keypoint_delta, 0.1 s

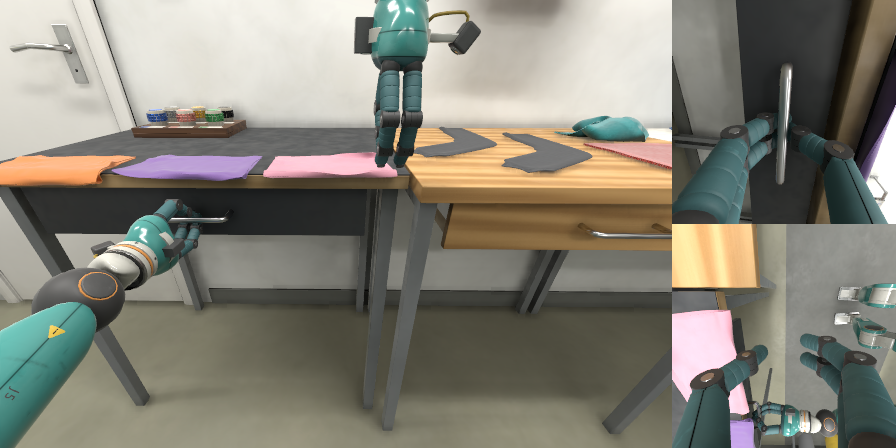R 65 78 345, -1 100 1, 4 1 -100, 35, tips 0 -27 146, 12 26 147, -12 26 147. L -273 228 445, 0 8 100, 0 -100 8, 0, tips 0 4 144, 12 0 145, -12 -1 144. Base. Head 0 29. Camera 944, 0 48 88, 100 0 0

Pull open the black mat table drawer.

R500500499500499505500499496t500500500i500500500m500500500 L500502482500500500500500500t500477485i500518489m500515492 B500500500 E500500
